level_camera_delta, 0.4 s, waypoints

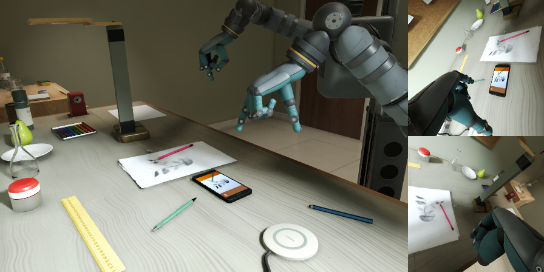R 20 130 956, 0 100 0, -98 0 20, 0, tips 21 44 81, 18 48 125, 6 44 74, -10 40 67, -22 39 60. L 122 186 594, 0 100 0, 98 0 -20, 72, tips 15 12 123, 15 -106 124, 6 -43 74, -10 -40 66, -21 -39 60. Camera 363, -1 32 95, 100 4 0

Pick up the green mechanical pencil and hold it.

R500500500500500500500t501500499i500500500m500500500r500500500l500500500 L495504499500501500489t500492502i500508502m500500500r500500500l500500500
